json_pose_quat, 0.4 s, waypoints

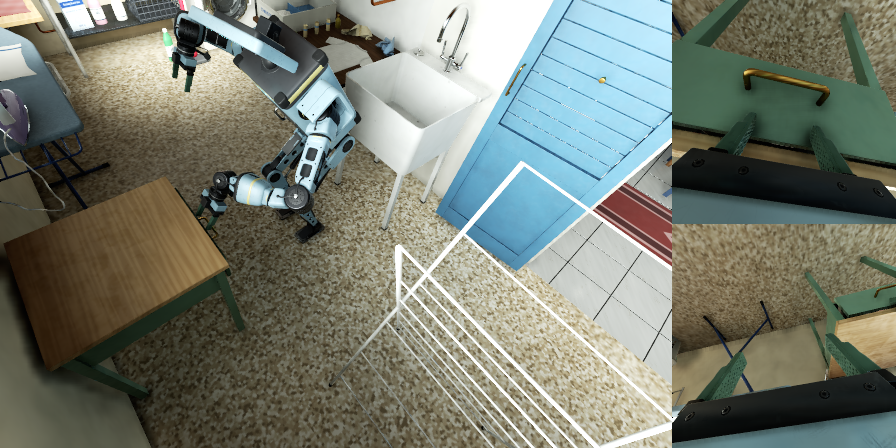R 406 -316 962, 41 0 -91, 0 100 0, 110. L 608 166 669, 61 1 -79, -1 100 0, 75. Base. Camera 779 1062 1806, -43 -40 -81, -77 62 10
{"right": {"position": [0.406, -0.316, 0.962], "rotation": [0.212, 0.000, 0.977, 0.002], "gripper": 0.110}, "left": {"position": [0.608, 0.166, 0.669], "rotation": [0.323, -0.006, 0.946, 0.002], "gripper": 0.075}, "base": [0.000, 0.000, 0.000]}

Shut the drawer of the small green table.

{"right": {"rotation": [0.209, 0.002, 0.978, 0.002]}, "left": {"position": [0.618, 0.166, 0.667], "rotation": [0.321, -0.003, 0.947, 0.001]}}
